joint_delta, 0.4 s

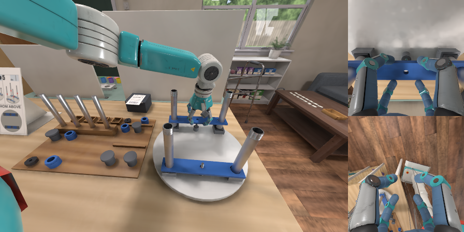R joints 57 107 -41 130 -67 91 72, 299 -401 1191, 0 0 -100, -87 49 0, 46, tips 0 -30 123, 30 0 123, 0 30 123, -30 0 123. L joints 59 27 -69 67 -121 76 -145, 541 171 872, 13 8 -99, -95 29 -10, 57, tips 0 36 123, 36 0 122, 0 -35 123, -35 0 123. Torso joints 564. Base. Head 32 36. Camera 150 46 1174, 69 43 -59, 53 -85 0

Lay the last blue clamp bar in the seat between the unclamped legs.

R500500500500500500500501t500500500i500500500m500500500r500500500 L498499498498498496500485t500483495i477500492m500524491r523500492 B500500500
